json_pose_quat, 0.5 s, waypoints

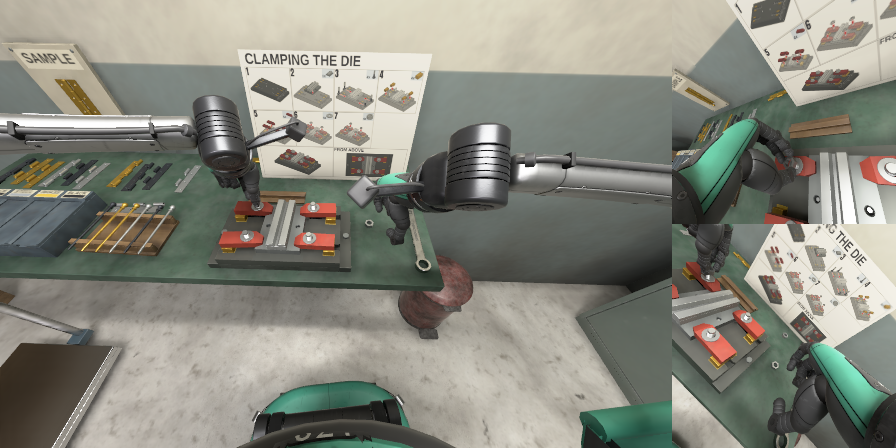R 404 -126 108, 0 0 -100, 99 12 0, 28, tips 17 17 106, 16 77 107, 6 44 74, -10 40 66, -22 39 60. L 514 132 96, 1 1 -100, -92 -39 -1, 12, tips 15 -30 125, 25 -58 126, 6 -57 125, -10 -43 56, -22 -42 51. Base. Camera 144 -8 427, 64 -7 -76, -9 -100 1
{"right": {"position": [0.404, -0.126, 0.108], "rotation": [0.001, 0.663, 0.748, 0.000], "gripper": 0.028, "thumb": [0.017, 0.017, 0.106], "index": [0.016, 0.077, 0.107], "middle": [0.006, 0.044, 0.074], "ring": [-0.010, 0.040, 0.066], "little": [-0.022, 0.039, 0.060]}, "left": {"position": [0.514, 0.132, 0.096], "rotation": [0.004, -0.833, 0.554, -0.001], "gripper": 0.012, "thumb": [0.015, -0.030, 0.125], "index": [0.025, -0.058, 0.126], "middle": [0.006, -0.057, 0.125], "ring": [-0.010, -0.043, 0.056], "little": [-0.022, -0.042, 0.051]}, "base": [0.000, 0.000, 0.000]}

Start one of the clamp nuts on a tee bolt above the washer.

{"right": {"index": [0.017, 0.077, 0.107], "little": [-0.021, 0.039, 0.060]}, "left": {"position": [0.514, 0.132, 0.087], "rotation": [0.002, -0.728, 0.686, -0.002], "gripper": 0.000, "thumb": [0.016, -0.042, 0.121], "index": [0.023, -0.051, 0.123], "middle": [0.006, -0.052, 0.123], "ring": [-0.010, -0.042, 0.056], "little": [-0.021, -0.041, 0.051]}}
